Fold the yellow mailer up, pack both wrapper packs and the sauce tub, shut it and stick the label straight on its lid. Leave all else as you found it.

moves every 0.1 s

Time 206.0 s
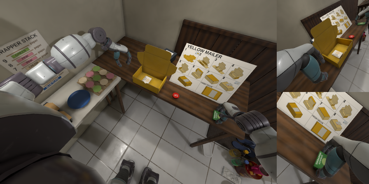C557 R632677315501600501545498589071t521510654i530602655m505602655e642608178 L474645404508598484412500453038t522471653i530413654m506413654e374600316

R500483500t500501500i500501500m500500499
R500469500t500508500i500500499m500499499
R500458500t501515499i500499499m500496499
R500448500i500495500
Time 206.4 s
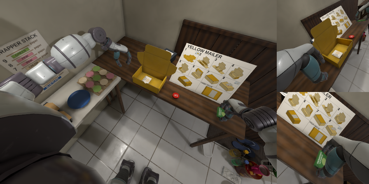C557 R632664315501600502545498589068t521514653i530605654m505600654e646603178 L474645404508598484412500453038t522471653i530413654m506413654e374600316

R499449500t501511500i500490500m500495500e516474503
R499466500t501510499i500487499m500495500e512481503
R500486500
Ri499489499
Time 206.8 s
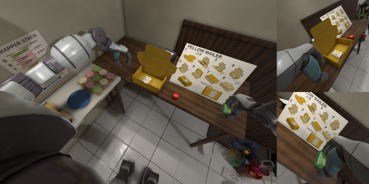C557 R631652315501600501545498589067t521512653i530602654m505597654e650595178 L474645403508598484412499453038t522471653i530413654m506413654e374600316

hold
Rt501513500i499491500m500499500
R489501506500496500500
R470500516500489500500
